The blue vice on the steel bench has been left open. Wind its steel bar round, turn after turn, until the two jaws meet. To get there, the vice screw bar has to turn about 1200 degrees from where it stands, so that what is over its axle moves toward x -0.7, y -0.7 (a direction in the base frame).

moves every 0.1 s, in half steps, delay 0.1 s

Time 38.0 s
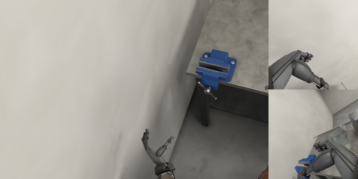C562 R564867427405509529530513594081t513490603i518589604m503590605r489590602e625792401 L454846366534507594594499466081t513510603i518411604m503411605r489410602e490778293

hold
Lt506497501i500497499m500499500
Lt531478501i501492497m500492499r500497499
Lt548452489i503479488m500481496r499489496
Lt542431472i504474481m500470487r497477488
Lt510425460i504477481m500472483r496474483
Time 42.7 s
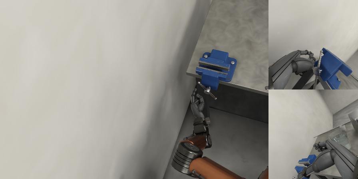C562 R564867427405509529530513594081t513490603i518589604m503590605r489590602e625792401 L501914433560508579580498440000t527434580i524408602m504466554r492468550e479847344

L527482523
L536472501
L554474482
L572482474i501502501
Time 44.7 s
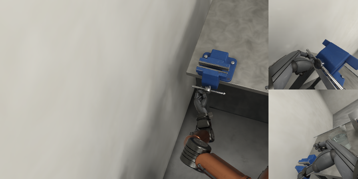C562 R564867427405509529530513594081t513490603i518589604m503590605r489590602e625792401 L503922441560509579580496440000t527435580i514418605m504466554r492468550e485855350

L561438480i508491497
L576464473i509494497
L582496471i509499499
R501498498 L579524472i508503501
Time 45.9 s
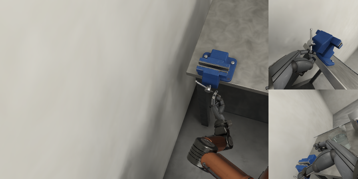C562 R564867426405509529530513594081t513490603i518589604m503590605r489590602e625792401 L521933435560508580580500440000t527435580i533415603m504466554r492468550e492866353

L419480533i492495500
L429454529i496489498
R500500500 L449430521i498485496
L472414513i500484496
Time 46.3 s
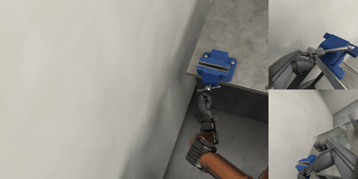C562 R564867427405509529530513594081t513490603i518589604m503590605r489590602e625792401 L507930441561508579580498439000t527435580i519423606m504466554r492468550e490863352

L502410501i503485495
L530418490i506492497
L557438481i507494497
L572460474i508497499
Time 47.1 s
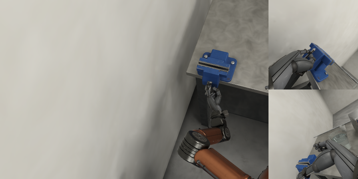C562 R564867427405509529530513594081t513490603i518589604m503590605r489590602e625792401 L521910436560508580580498440000t527435580i526395595m504466554r492468550e486845353

L527588491i498513507
L500594500i493511506
L470588512i490508505
L447574522i489505503
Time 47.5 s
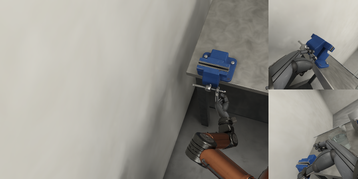C562 R564867427405509529530513594081t513490603i518589604m503590605r489590602e625792401 L527925434560507580580500440000t527435580i534407601m504466554r492468550e492859355

L428546531i490501501
L419520533i491500500
L420488531i494493498
L427460528i496490497
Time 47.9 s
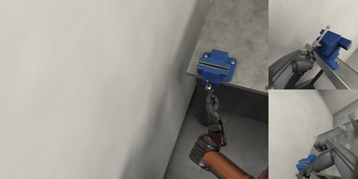C562 R564867427405509529530513594081t513490603i518589604m503590605r489590602e625792401 L513934440560508579580499439000t527435580i523423606m504466554r492468550e493865354

L445434522i499485496
L465418514i500483495
L494412504i504484496
L524416492i506489496
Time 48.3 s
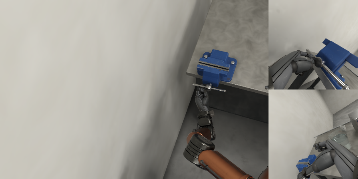C562 R564867427405509529530513594081t513490603i518589604m503590605r489590602e625792401 L504923444560509579580497440000t527435580i516415604m504466554r492468550e489856353

L552434481i508493497
L569456475i508497499
L579486472i508499499
L579514472i507505503
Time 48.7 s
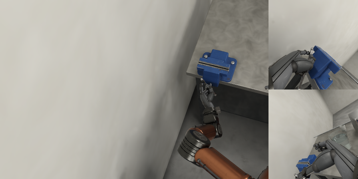C562 R564867427405509529530513594081t513490603i518589604m503590605r489590602e625792401 L513909440560508580580497440000t527435580i520398597m504466554r492468550e486843353

L569538477i504507504
L552550481i502511506
L535552488i498513507
L520548493i497512506e520536510
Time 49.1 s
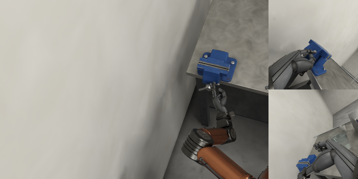C562 R564867427405509529530513594081t513490603i518589604m503590605r489590602e625792401 L526914436560508580580498440000t527435580i530397596m504466554r492468550e489849356

L510538495i497511505
L505530498i497508503
L503520499i496508503
L501514498
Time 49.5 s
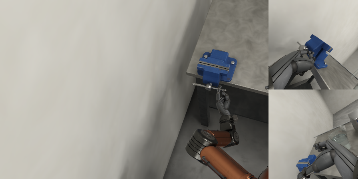C562 R564867427405509529530513594081t513490603i518589604m503590605r489590602e625792401 L529922435560508580580498440000t527435580i529408602m504466554r492468550e493855357

Li496504502
Li495503501
Li494502501
hold
L501504498i494501501
L497492492i493501501
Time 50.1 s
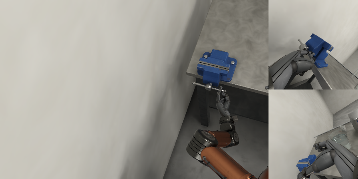C562 R564867427405509529530513594081t513490603i518589604m503590605r489590602e625792401 L529922435560508580580499440000t527435580i528410603m504466554r492468550e493856357

L492480482i493501501
L483480459i493501500
L477486438i498499499
L470484422i503497499
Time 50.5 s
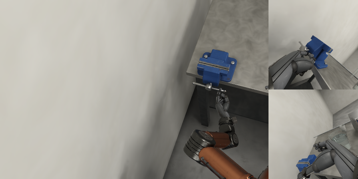C562 R564867427405509529530513594081t513490603i518589604m503590605r489590602e625792401 L526919429560508579580498440000t527435580i520411603m504466554r492468550e487851353

L467476417
L469474424i504498499
L476478435
L486488463
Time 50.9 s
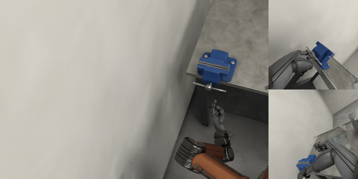C562 R564867427405509529530513594081t513490603i518589604m503590605r489590602e625792401 L520915414560508579580497440000t527435580i523408602m504466554r492468550e481846347

L496494488
hold
hold
hold
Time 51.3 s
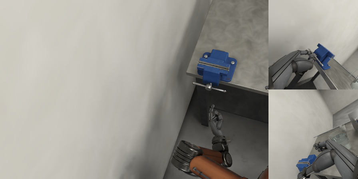C562 R564867427405509529530513594081t513490603i518589604m503590605r489590602e625792401 L518913409560508579580498440000t527435580i524408602m504466554r492468550e479844344

Lt500505507i499501501m500501504r500501500
Lt498523519i497501501m500500519r500504511
Lt492552526i495503502m499478544r499494537
Lt488560519i494503502m499450546r498462551
Lt489548507r498440539
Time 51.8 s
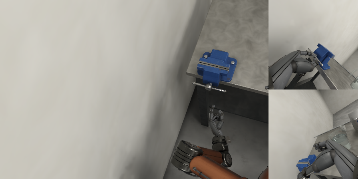C562 R564867427405509529530513594081t513490603i518589604m503590605r489590602e625792401 L518913409560508579580498440020t524467604i521409603m504459588r491470575e479844344

Lt491532497m500468508r499448515
Lt495517496m500483499
Lm500490499r500490498
L500500500
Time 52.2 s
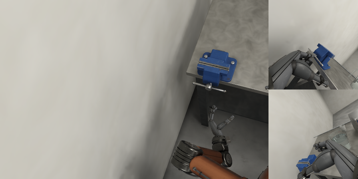C562 R564867427405509529530513594081t513490603i518589604m503590605r489590602e625792401 L518913409560508579580498440080t513507605i517411604m504416606r490413603e479844344

hold
hold
hold
hold
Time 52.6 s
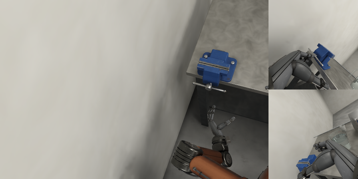C562 R564867427405509529530513594081t513490603i518589604m503590605r489590602e625792401 L518913409560508579580498440081t512510603i517411604m503410605r490410602e479844344

hold
hold
hold
hold
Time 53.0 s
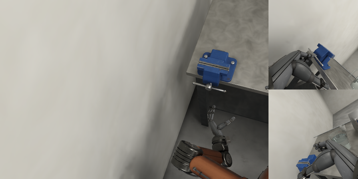C562 R564867427405509529530513594081t513490603i518589604m503590605r489590602e625792401 L518913409560508579580498440081t512510603i517411604m503410605r490410602e479844344

done
